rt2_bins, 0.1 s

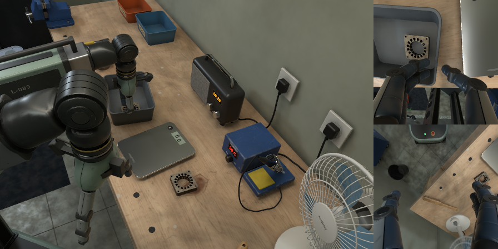R 530 67 308, 0 0 -100, 0 100 0, 126, tips 0 -75 146, 12 74 147, -12 74 147. L 350 516 98, -7 10 -99, 58 -80 -12, 20, tips 0 19 146, 12 -18 147, -12 -18 147. Camera 732 -189 830, -17 68 -71, 95 31 7

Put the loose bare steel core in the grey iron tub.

0 128 128 128 128 128 128 0 128 128 128 128 128 128 128 128 128 139 121 132 127 126 129 89 128 133 129 128 121 128 128 121 128
